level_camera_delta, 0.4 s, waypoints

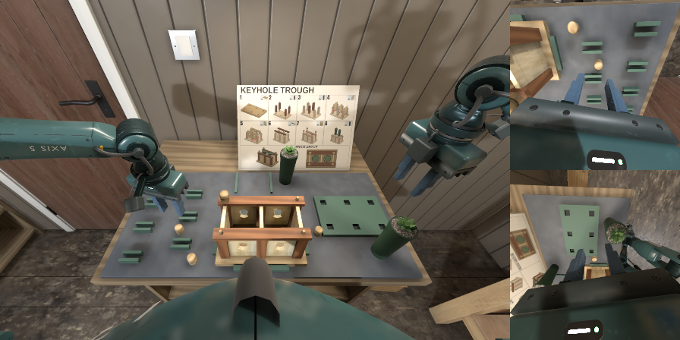R 326 325 288, 0 100 0, 26 0 -97, 37. L -207 428 294, 1 100 0, -97 1 25, 39. Base. Head 0 45. Camera 556, 0 71 71, 100 0 0

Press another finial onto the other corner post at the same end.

R500500500500501499500 L492543499500501501500 B500500500
